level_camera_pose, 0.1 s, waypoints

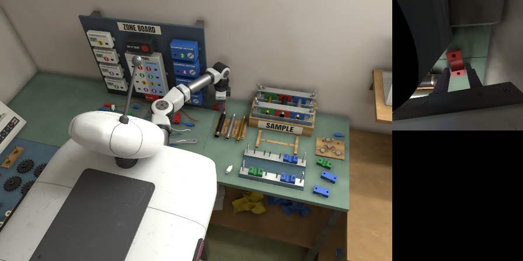R 37 1158 1130, 0 100 0, 12 0 99, 37. Base. Camera 2034, -6 76 64, 100 8 0
R509790532500600500512500599037 B500500500

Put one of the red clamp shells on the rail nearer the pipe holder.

R509791532500600500513500599037
